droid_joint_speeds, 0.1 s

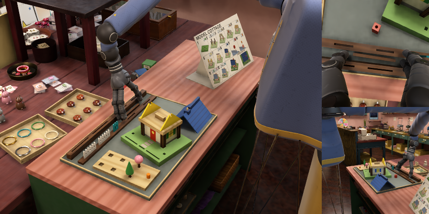R joints 93 23 -120 85 -67 25 68, 734 -112 51, -35 7 -93, 11 99 3, 148, tips 0 -86 177, 15 85 178, -15 84 178. Torso joints 831. Camera 95 1303 1107, 27 -78 -57, -94 -33 0

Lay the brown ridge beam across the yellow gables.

[-0.03, -0.01, -0.01, -0.03, 0.02, -0.02, -0.01, 0.03, 0.000, 0.000, 0.000, 0.000, 0.000, 0.000, 0.000, 0.000, 0.000, 0.001]
